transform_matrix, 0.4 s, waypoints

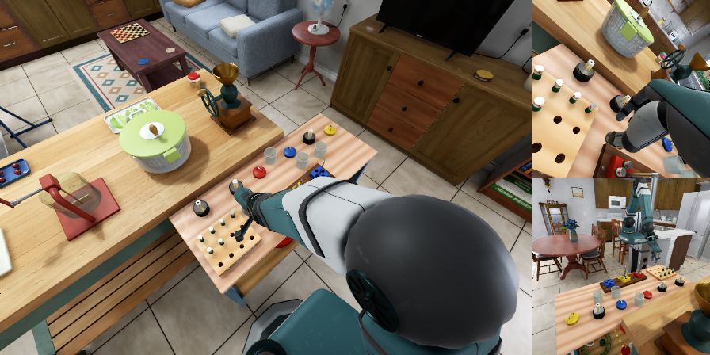R 136 502 136, 5 1 -100, 11 99 2, 12, tips 15 28 124, 15 66 125, 6 44 74. Base. Head 50 57. Camera -15 227 805, 35 42 -84, 77 -64 0
matrix: -0.992 0.114 0.048 0.136 0.115 0.993 0.014 0.502 -0.046 0.019 -0.999 0.136; gripper: 0.012; thumb: 0.015 0.028 0.124; index: 0.015 0.066 0.125; middle: 0.006 0.044 0.074
base: 0.000 0.000 0.000
head: 0.872 0.995

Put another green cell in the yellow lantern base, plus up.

matrix: -0.942 -0.264 0.206 0.063 -0.252 0.964 0.081 0.505 -0.220 0.024 -0.975 0.125
